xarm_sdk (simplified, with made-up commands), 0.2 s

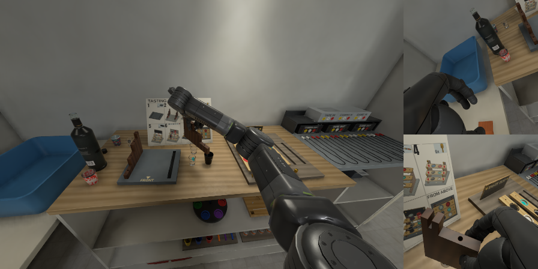R 594 -392 196, 34 -1 -94, -2 -100 0, 11, tips 15 32 124, 23 58 126, 6 59 125, -11 42 56, -22 42 51. L 403 300 307, 8 -3 -100, -96 26 -9, 36, tips 16 -21 124, 23 -72 125, 6 -72 126, -10 -40 66, -22 -39 60. Base. Head -37 29. Camera 89 -55 517, 67 -53 -51, -60 -80 3
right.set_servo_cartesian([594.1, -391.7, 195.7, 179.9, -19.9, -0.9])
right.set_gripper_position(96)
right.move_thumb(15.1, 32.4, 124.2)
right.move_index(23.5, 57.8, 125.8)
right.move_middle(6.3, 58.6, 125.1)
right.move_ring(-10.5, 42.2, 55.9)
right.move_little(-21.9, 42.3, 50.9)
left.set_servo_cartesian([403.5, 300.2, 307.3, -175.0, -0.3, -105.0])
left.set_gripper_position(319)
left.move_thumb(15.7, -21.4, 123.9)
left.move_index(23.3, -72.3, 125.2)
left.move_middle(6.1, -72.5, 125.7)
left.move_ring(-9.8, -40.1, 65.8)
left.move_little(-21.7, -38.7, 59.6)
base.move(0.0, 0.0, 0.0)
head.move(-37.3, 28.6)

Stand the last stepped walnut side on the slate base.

right.set_servo_cartesian([598.9, -362.2, 178.5, 185.0, -19.7, -12.6])
right.set_gripper_position(0)
right.move_thumb(19.1, 50.4, 118.2)
right.move_index(22.5, 47.8, 121.8)
right.move_middle(6.1, 50.7, 122.0)
right.move_ring(-10.8, 42.5, 55.6)
right.move_little(-21.3, 41.4, 51.5)
left.set_servo_cartesian([403.2, 299.4, 307.5, -175.0, -0.3, -105.0])
left.set_gripper_position(323)
left.move_thumb(15.5, -21.3, 123.9)
left.move_middle(6.1, -72.1, 125.6)
left.move_ring(-9.9, -40.1, 65.2)
left.move_little(-21.5, -38.7, 59.6)
base.move(0.0, -0.2, 0.0)
